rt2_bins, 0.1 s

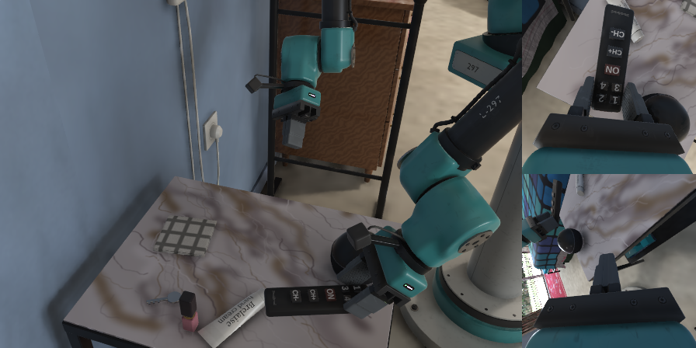R 651 -161 115, 46 61 -64, 22 -78 -58, 0. L 759 192 81, 58 -28 -76, -43 -90 0, 46. Camera 1120 555 669, -39 -70 -60, -88 48 0

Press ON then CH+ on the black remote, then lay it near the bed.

0 128 128 128 128 128 128 254 128 131 118 129 128 131 159
